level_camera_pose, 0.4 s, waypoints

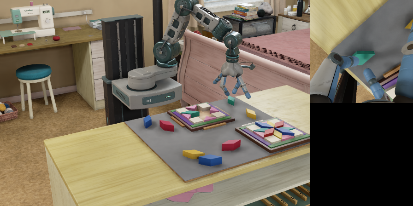R 355 756 1941, 0 100 0, -85 0 -52, 21, tips 0 -20 158, 124 0 138, 0 20 157, -124 0 138. Base. Camera 825, -1 38 92, 100 3 0
R589689735500600500415500448021t500500500i500500500m500500500r500500500 B500500500

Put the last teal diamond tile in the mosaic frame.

R590689736500600500414500449022r500500501
